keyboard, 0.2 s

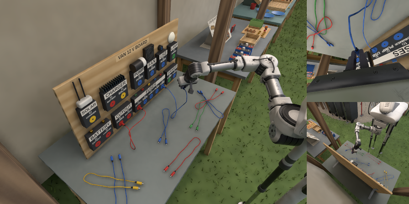R 181 750 941, -13 87 48, -96 0 -27, 11. Base. Camera 946, -1 68 73, 100 1 0

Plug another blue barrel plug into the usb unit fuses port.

> a9 r40 w22 q13 x11
